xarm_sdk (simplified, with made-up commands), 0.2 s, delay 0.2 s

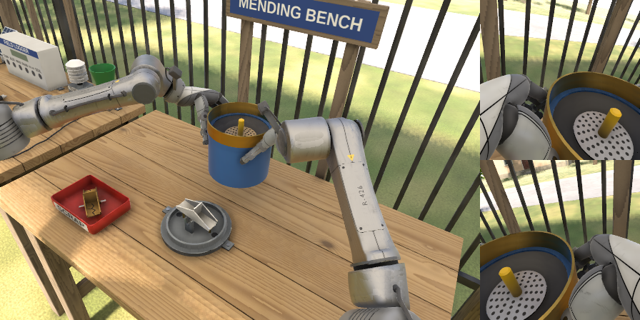R 753 -154 190, 17 68 -71, 97 -26 -1, 104, tips 8 -17 131, 25 117 133, 6 113 135, -11 113 131. L 781 -49 191, -18 -68 -71, -97 24 1, 104, tips 8 18 130, 25 -117 133, 6 -113 135, -12 -113 132. Base. Camera 107 -357 640, 75 29 -59, 40 -92 5
right.set_servo_cartesian([753.1, -154.2, 190.3, -179.0, -44.9, 74.2])
right.set_gripper_position(850)
right.move_thumb(7.9, -16.7, 130.6)
right.move_index(25.0, 116.9, 133.2)
right.move_middle(6.3, 112.8, 134.9)
right.move_ring(-11.4, 113.1, 131.3)
left.set_servo_cartesian([781.2, -49.2, 191.2, 178.8, -44.8, -103.3])
left.set_gripper_position(850)
left.move_thumb(7.8, 17.6, 130.2)
left.move_index(25.3, -116.6, 133.3)
left.move_middle(6.4, -112.6, 135.3)
left.move_ring(-11.5, -113.0, 131.6)
base.move(0.0, 0.0, 0.0)

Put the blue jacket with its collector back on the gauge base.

right.set_servo_cartesian([655.2, -120.9, 199.3, -178.9, -45.1, 74.3])
right.set_gripper_position(824)
right.move_thumb(12.9, 16.1, 137.5)
right.move_index(26.0, 92.0, 139.2)
right.move_middle(6.5, 112.7, 135.4)
right.move_ring(-11.4, 113.0, 131.4)
left.set_servo_cartesian([678.6, -28.8, 198.6, 178.3, -45.2, -103.4])
left.set_gripper_position(831)
left.move_thumb(11.9, -14.4, 137.5)
left.move_index(26.4, -89.6, 139.3)
left.move_middle(6.4, -113.2, 135.2)
left.move_ring(-11.5, -113.1, 131.6)
base.move(0.1, 0.0, 0.0)
